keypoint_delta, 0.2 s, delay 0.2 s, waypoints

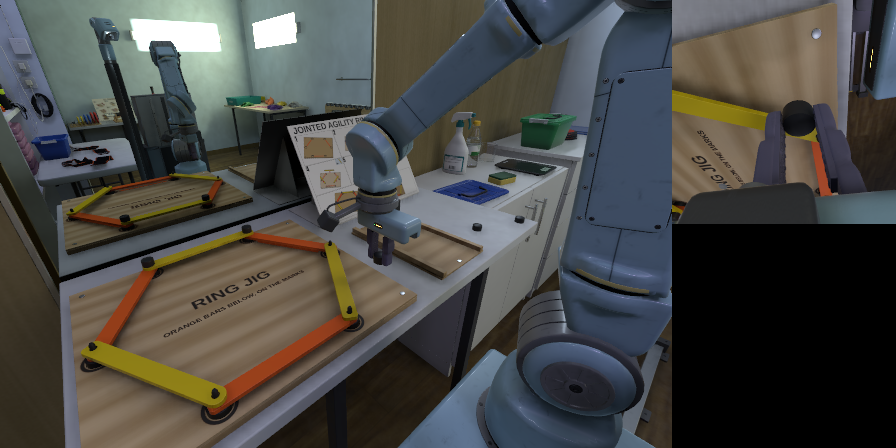R 61 294 476, 0 100 0, 64 0 -77, 22. Base. Camera 399, -1 44 90, 100 3 0

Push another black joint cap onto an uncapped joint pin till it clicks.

R453514441513500481485500514 B500500500
